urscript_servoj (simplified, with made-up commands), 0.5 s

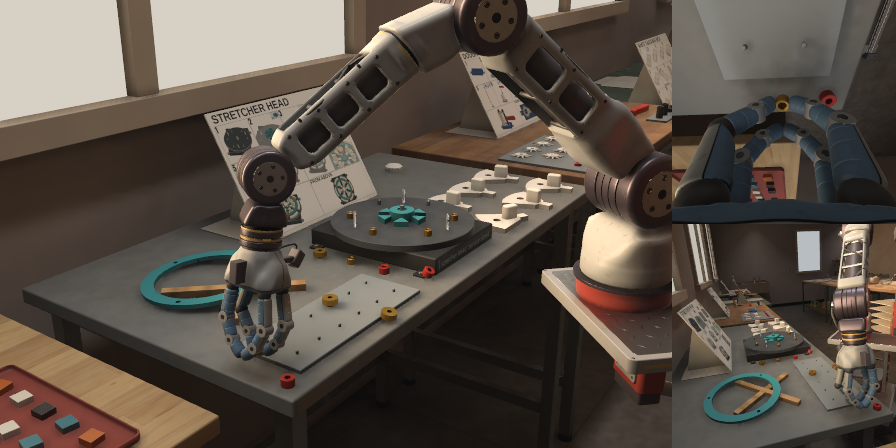R joints -12 42 86 9 44 -129, 949 160 45, 13 13 -98, -70 71 0, 12, tips 18 -15 147, 18 13 146, -18 5 146, -18 -8 146. Torso joints 373. Base. Camera 954 1147 584, -12 -93 -34, -99 14 -2
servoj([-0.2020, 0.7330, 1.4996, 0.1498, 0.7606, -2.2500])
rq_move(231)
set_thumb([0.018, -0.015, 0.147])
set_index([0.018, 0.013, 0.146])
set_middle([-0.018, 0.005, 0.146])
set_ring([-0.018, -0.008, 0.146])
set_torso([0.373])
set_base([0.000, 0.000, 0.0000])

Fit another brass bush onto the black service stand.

servoj([-0.1546, 0.6536, 1.5754, 0.1477, 0.7682, -2.2574])
rq_move(255)
set_thumb([0.018, -0.011, 0.145])
set_index([0.018, 0.007, 0.144])
set_middle([-0.018, -0.002, 0.143])
set_ring([-0.018, -0.002, 0.144])
set_base([0.000, 0.000, -0.0003])
